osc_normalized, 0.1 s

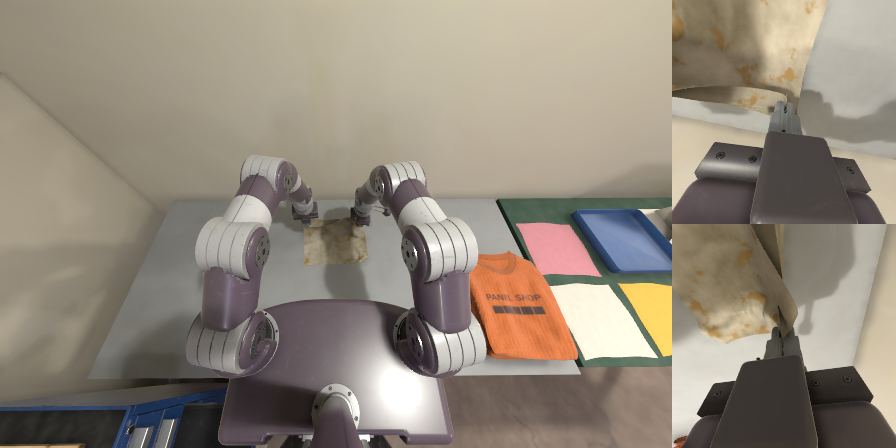R 527 -101 891, 16 0 -99, 99 2 16, 6. L 533 117 897, 17 0 -99, -9 100 -1, 2. Base. Head 0 57. Camera 14 0 1686, 54 0 -84, 0 -100 0

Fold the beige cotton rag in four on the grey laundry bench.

[0.013, -0.002, -0.012, 0.000, -0.006, 0.001, 0.90, 0.017, 0.000, -0.012, -0.003, -0.004, -0.001, 0.91, 0.000, 0.000, 0.000, 0.000, 0.000]
